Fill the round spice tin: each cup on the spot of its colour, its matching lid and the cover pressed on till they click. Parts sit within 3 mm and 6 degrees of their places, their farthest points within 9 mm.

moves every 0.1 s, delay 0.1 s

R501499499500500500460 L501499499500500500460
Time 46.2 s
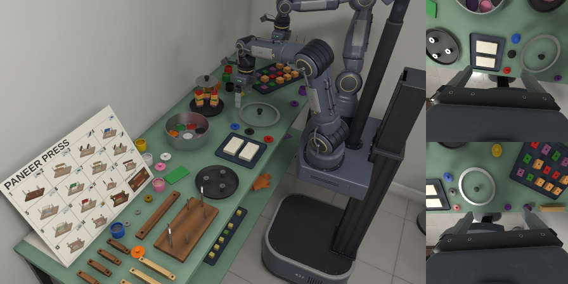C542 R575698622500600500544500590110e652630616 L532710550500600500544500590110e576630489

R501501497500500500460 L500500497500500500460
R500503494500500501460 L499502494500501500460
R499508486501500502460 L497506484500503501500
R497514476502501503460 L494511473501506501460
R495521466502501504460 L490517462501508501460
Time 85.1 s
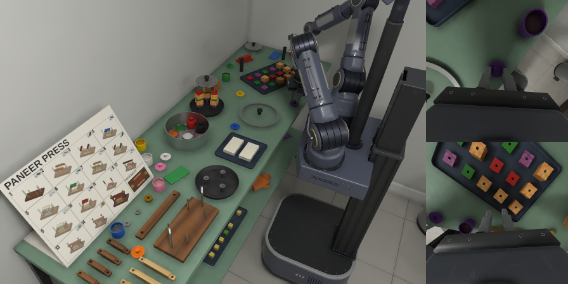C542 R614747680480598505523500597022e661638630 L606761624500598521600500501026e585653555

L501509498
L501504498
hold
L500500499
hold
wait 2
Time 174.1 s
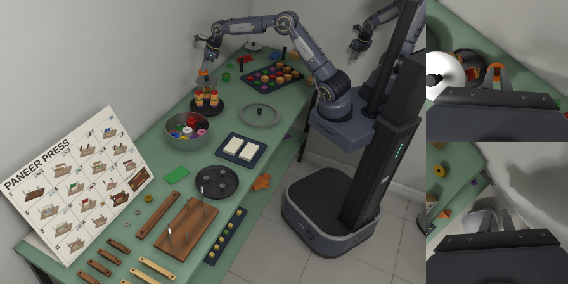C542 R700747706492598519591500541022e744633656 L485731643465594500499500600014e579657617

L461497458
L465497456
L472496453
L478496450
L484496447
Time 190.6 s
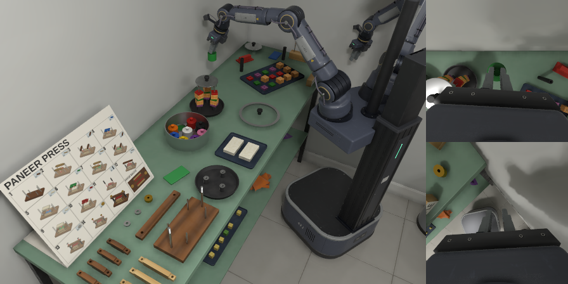C542 R700747706492598519591500541022e744633656 L497714662471594520557500582013e581651611

L472493452500496500500
L473497449500496500500
L474499449500496500500
L473499448500496501500
L474499449500496501500
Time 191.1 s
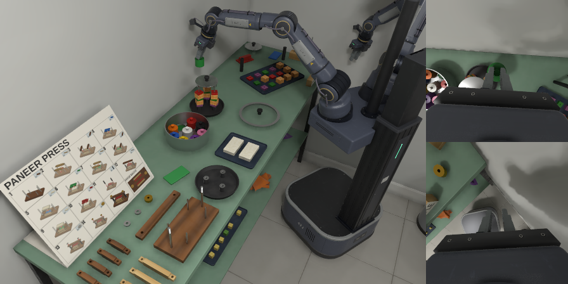C542 R700747706492598519591500541022e744633656 L482711638470594518551500586013e574653601

L475499449500496500500
L476501449500496500500
L477504448500496500500
L481511450500496500500
L486517453500496501500
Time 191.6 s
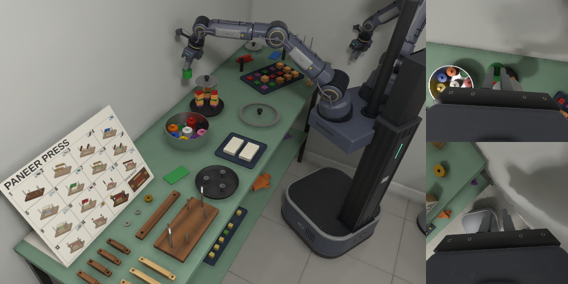C542 R700747706492598519591500541022e744633656 L468712611468593516544500590013e565660591

L491524453500495501500
L495529453500495500500e494505486
L496533453500496500500
L496532456500496500500
L498529461500496500500
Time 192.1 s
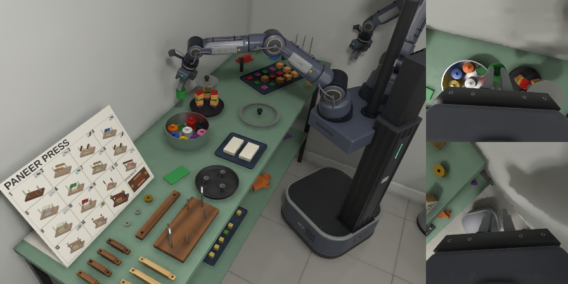C542 R700747706492598519591500541022e744633656 L463725587467593513538500593013e561664583

L499522469
L499514479500498501500
L500507488
L501502495
hold
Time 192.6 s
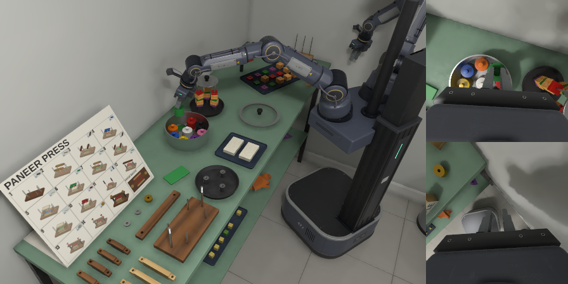C542 R700747706492598519591500541022e744633656 L462736573466593512533500594013e558667577

hold
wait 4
L502498501
hold
hold
hold
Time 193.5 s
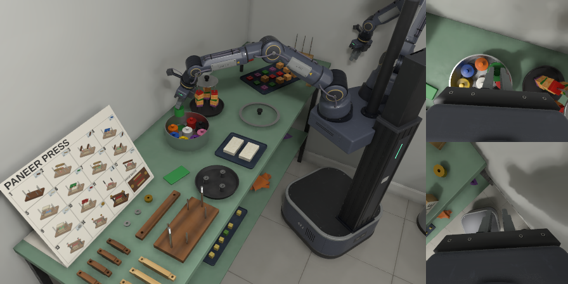C542 R700747706492598519591500541022e744633656 L462736573466593512533500594013e558667577

L502507500
L503516500
L503526500
L502529499
L502530499
L502525499500500500500
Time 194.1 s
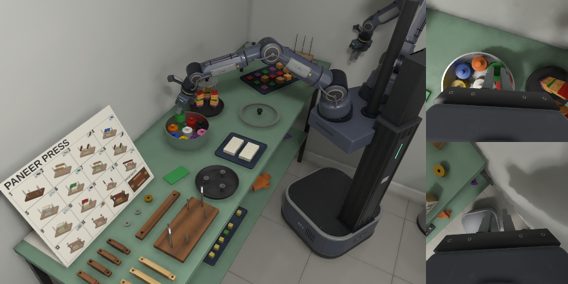C542 R700747706492598519591500541022e744633656 L462745573466593512533500594013e557670577

L501518500
L501512500
L501508500
L502505500
hold
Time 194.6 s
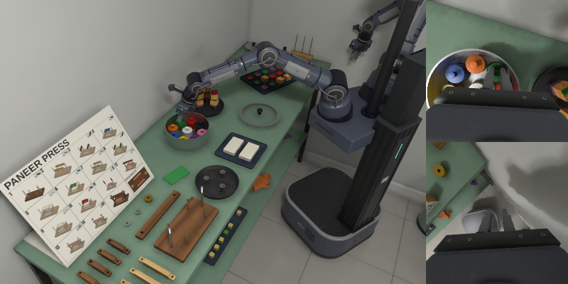C542 R700747706492598519591500541022e744633656 L462755573466593512533500594013e555673577

hold
hold
L502499501500500499510
L502499500500500499509
hold
hold
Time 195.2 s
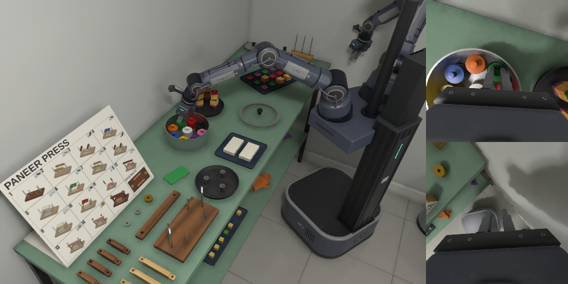C542 R700747706492598519591500541022e744633656 L462756573466593511533501594013e555674577

hold
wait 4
L501499500
hold
hold
L501495500
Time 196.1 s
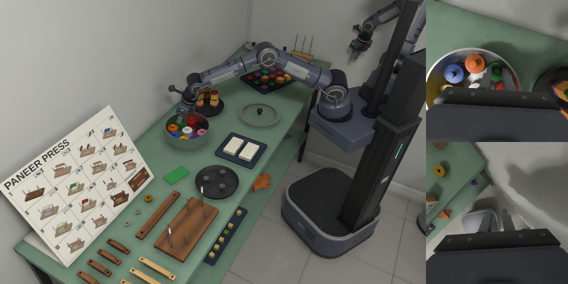C542 R700747706492598519591500541022e744633656 L463756573467594512533500594022e555674577

L501489500500500500518
L502476500
L504466500
L512461502500498500500
L522465505500495499500
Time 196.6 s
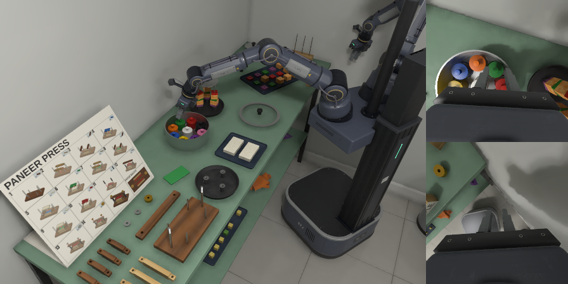C542 R700747706492598519591500541022e744633656 L463746573467594511533500594040e557670577

L536475510500493499500
L546487513499491498500
L553494514499489497500e536461515
L557497515499488497500e538463513
L558499515500488497500e538468508
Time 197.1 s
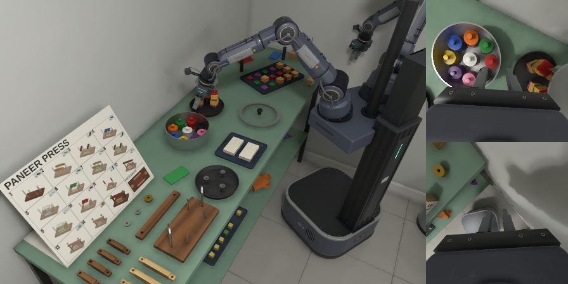C542 R700747706492598519591500541022e744633656 L484738579468595506518500598040e572650582

L559500515500488497500e538471505
L559502515500488497500
L557504515500488497500
L558508516500488497500
L557511515500488497500
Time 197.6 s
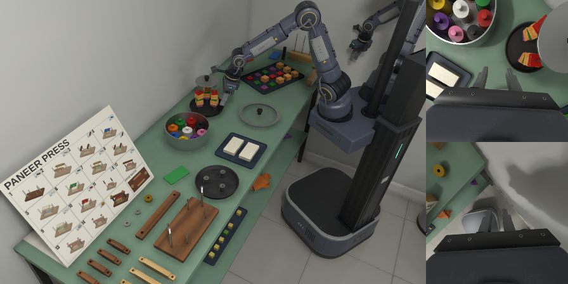C542 R700747706492598519591500541022e744633656 L514739587471596499497500600040e591636584

L557513515500488496500
L557514515500488496500
L556514515500488497500
L554513515501488498500
L549511514501490498500
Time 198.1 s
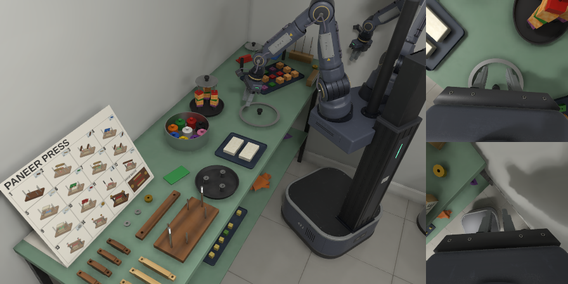C542 R700747706492598519591500541022e744633656 L543746595477597494476500597040e604630585

L541509511501492498500
L528506507500494498500
L516504503500496498500
L506501501
hold
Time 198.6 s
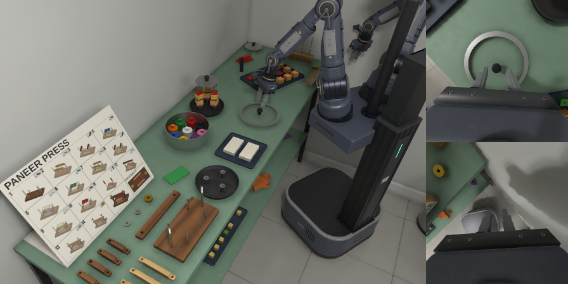C542 R700747706492598519591500541022e744633656 L558750600481598492465501594040e611628590

hold
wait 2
L501500499
L501502499
L500509499
L500518498
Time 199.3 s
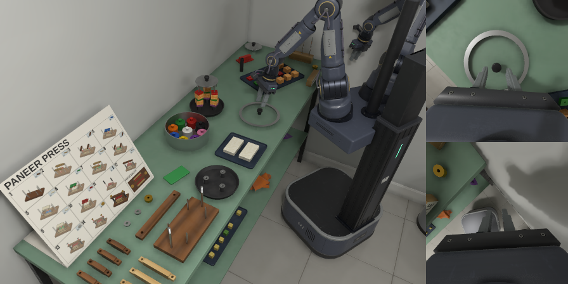C542 R700747706492598519591500541022e744633656 L558751600481598492465501594040e611628590

L499524498
L500527498501500501500
L500524499
L501518499500500500460
L501511500
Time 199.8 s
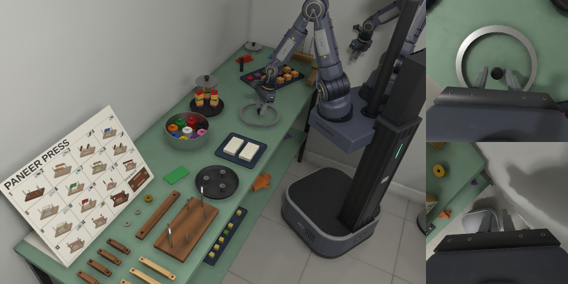C542 R700747706492598519591500541022e744633656 L558763600480598493465500594040e602633599

L500505499
L500501499
hold
hold
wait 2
L500496499
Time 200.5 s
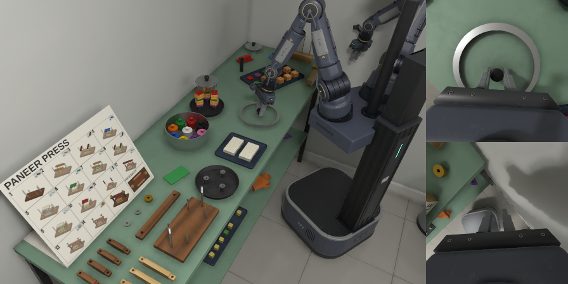C542 R700747706492598519591500541022e744633656 L558765600481598492465500594027e599635601

L500490499
L500478499
L498467497
L491461492
L483463485
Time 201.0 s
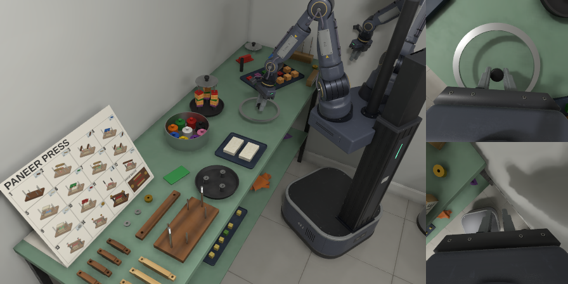C542 R700747706492598519591500541022e744633656 L557755599481598493465500594027e606631595

L472471476
L465480468
L458486463
L456487462
L455488462
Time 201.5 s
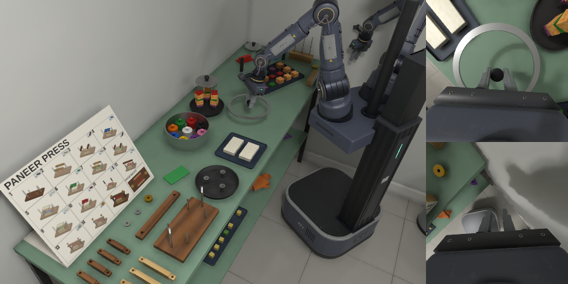C542 R700747706492598519591500541022e744633656 L540743585481598493465500594027e606629580

L456489463
L454491465
L451493469
L449496477
L446499482
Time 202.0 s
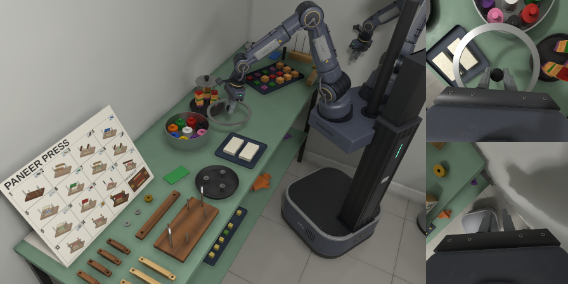C542 R700747706492598519591500541022e744633656 L516739568481598493465500594027e592635582

L444501485
L444502487
L443502488
L445502488
L450501489
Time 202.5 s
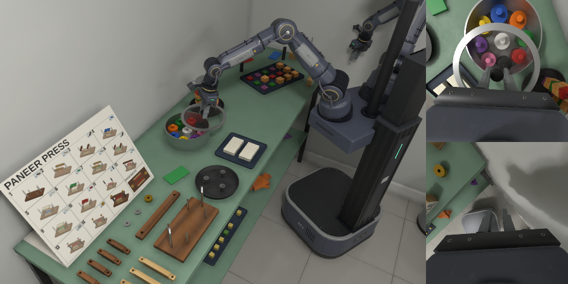C542 R700747706492598519591500541022e744633656 L487740561481598492465501594027e570652586

L459500491
L474498495
L487498498
L496497499
L500498499
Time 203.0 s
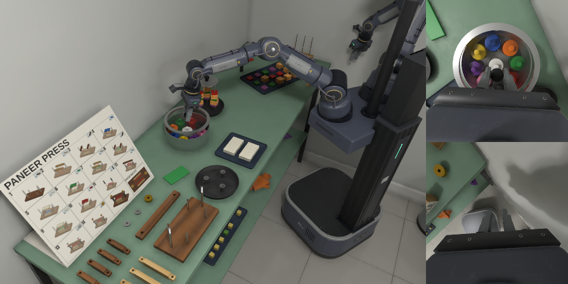C542 R700747706492598519591500541022e744633656 L472741558481598492465500594027e558669582

hold
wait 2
L501503499
L501509499
L502511499
L502509500
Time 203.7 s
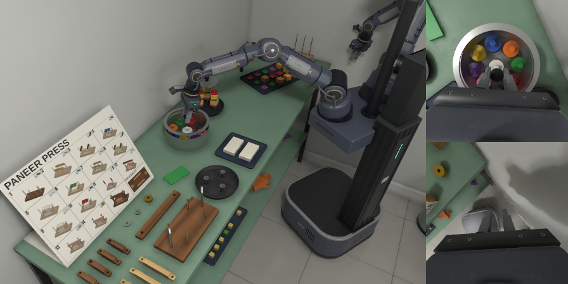C542 R700747706492598519591500541022e744633656 L471744557481598492465500594027e557670581

L501507500
L501508500
L502509500
L503510500
L503511500
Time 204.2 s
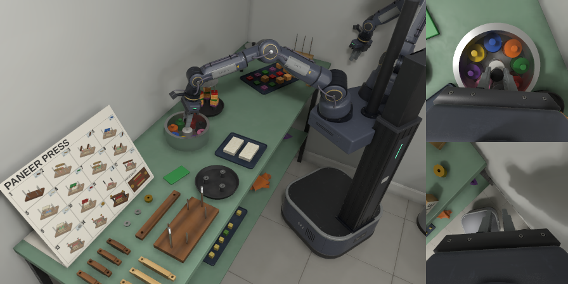C542 R700747706492598519591500541022e744633656 L472749557480598492465500594027e556672582

L503516500501500500500
L503520500
L504523500
hold
L504524500
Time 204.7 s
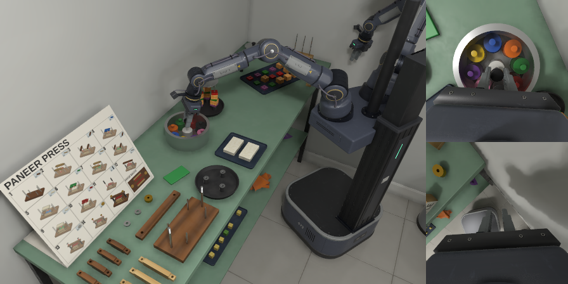C542 R701747706491598519591500541022e744633656 L472749557478597492465500594027e556672582

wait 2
L504516500
L504510500501500497513e499503503
L504504500e499502502
L504499500e500500501
hold
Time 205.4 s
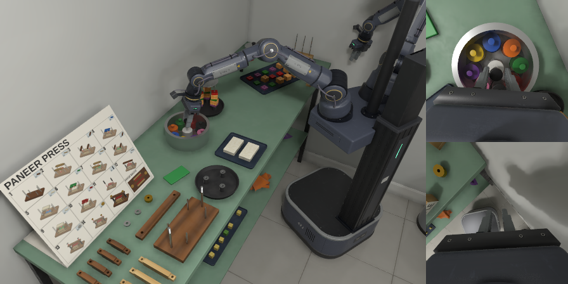C542 R700747706492598519591500541022e744633656 L472749558479598493465500594039e557671583

hold
L502499499
hold
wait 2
L501496500
L502491500
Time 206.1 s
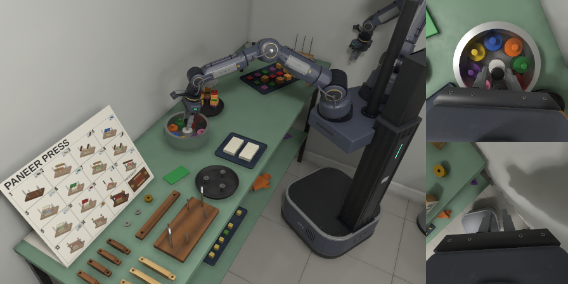C542 R700747706492598519591500541022e744633656 L472749557481598493465500594040e556671582

L503483500
L507475500500500501520
L513466501
L519461502
L526461502
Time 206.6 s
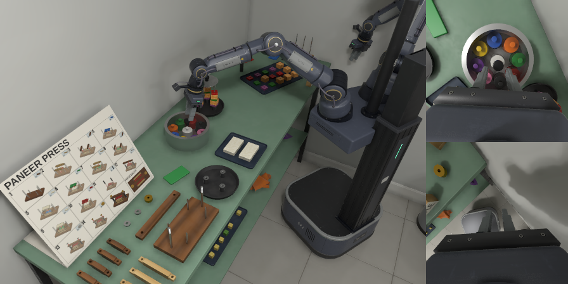C542 R700747706492598519591500541022e744633656 L476737558480598493465500594041e560664583

L530464503
L529472503
L524478502500500499500
L516486501
L509492500
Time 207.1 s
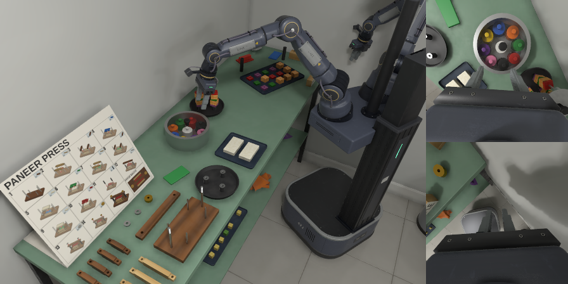C542 R700747706492598519591500541022e744633656 L488722559480598493465500594060e573648583

hold
hold
hold
hold
hold
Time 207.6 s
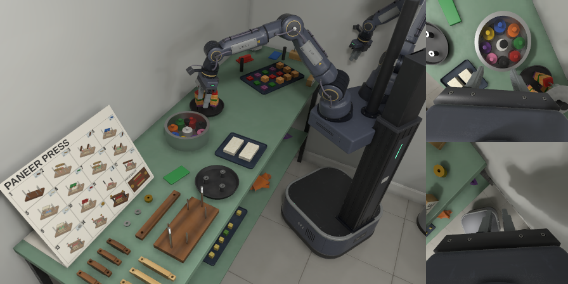C542 R700747706492598519591500541022e744633656 L490721559481598493465500594060e575646583

hold
hold
hold
hold
hold
